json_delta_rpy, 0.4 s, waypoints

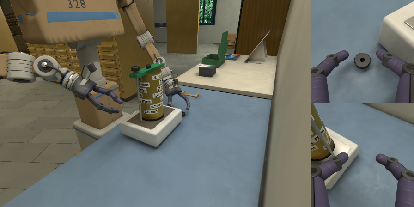R 376 -188 209, 69 44 -58, 53 -85 0, 46, tips 0 -32 146, 0 31 147. L 446 172 42, 68 -43 -59, -53 -85 0, 46, tips 0 32 146, 0 -31 147. Base. Camera 783 -530 461, -52 73 -44, 83 56 -6

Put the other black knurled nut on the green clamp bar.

{"right": {"position": {"x": 0.0, "y": -0.1, "z": 0.0}}, "left": {"position": {"x": -0.2, "y": 0.4, "z": -24.1}, "rotation": {"roll": 0.2, "pitch": 0.1, "yaw": 0.1}, "grip": 0.36, "thumb": {"thumb_x": 0.0, "thumb_y": -0.6, "thumb_z": -0.5}, "index": {"index_x": 0.0, "index_y": 0.1, "index_z": 0.2}}, "base": {"forward": -0.1, "left": 0.0, "turn_left": 0.0}}
